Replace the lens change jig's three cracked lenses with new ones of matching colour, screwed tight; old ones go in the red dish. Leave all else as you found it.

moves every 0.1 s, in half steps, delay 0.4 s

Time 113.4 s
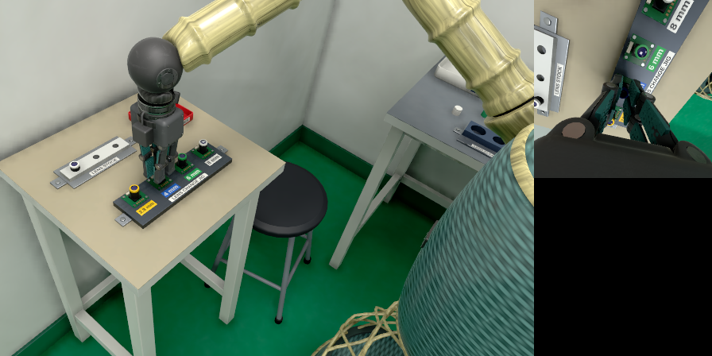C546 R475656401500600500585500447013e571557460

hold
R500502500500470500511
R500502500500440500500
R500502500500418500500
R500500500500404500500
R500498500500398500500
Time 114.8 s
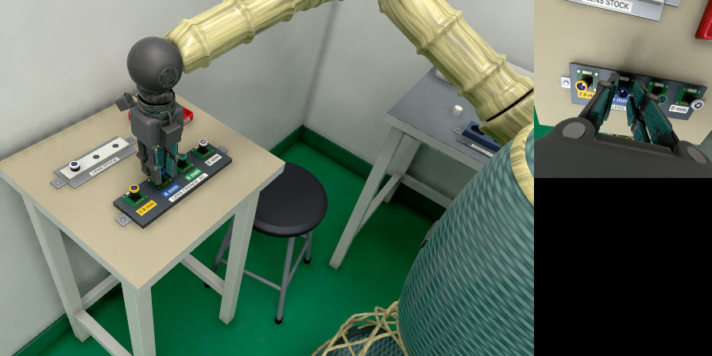C546 R475656401500600500554500584025e570574471

R500502500500396500500e496536513
R499500499500396500500
R500500500500398500500
R500498500500396500500
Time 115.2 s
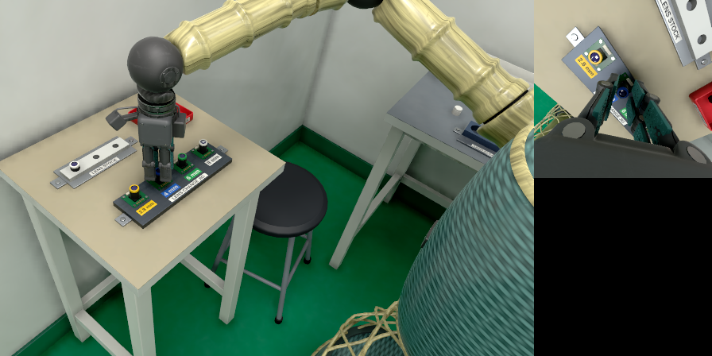C546 R475656402500600500480500598025e569580474

R501500499500396500500
R500502500500396500500
R500500500500396500500
R501500499500396500500e497526506
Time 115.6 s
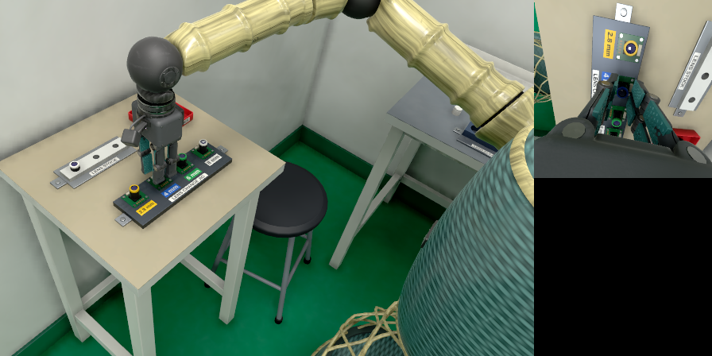C546 R475656401500600500411500546025e568587476

R500500500500398500500
R500500500500396500500
R500500500500396500500
R500500497500396500500
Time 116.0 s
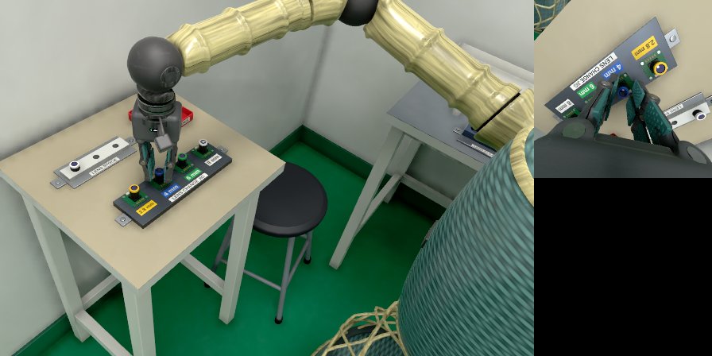C546 R475656401500600500402500480025e568592477

R499500499500398500500e497522503
R500500500500412500500
R500500500500436500485
R501498499501488501500
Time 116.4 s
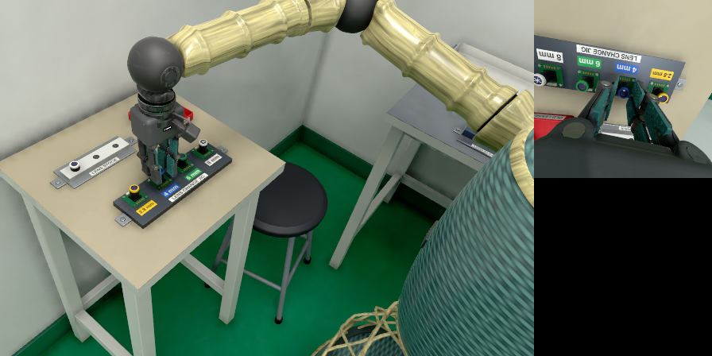C546 R475656401500600500445500417025e568596478

R501500499501542501500
R500500500500578500500
R500500500500596500500e501490499
R500500500500604500495
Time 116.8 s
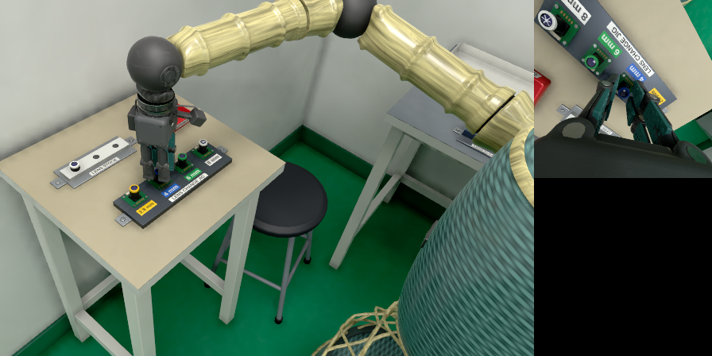C546 R475656401500600500484500401014e567598478

R500500500500604500500
R500500500500604500500
R500500500500604500500
R500500500500604500500
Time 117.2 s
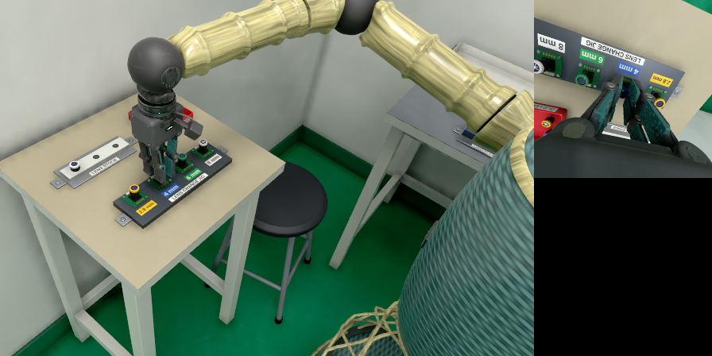C546 R475656401500600500427500432014e568595478

R500500500500604500500
R500500500500604500500e503482497
R500500500500604500500
R500500500500604500500
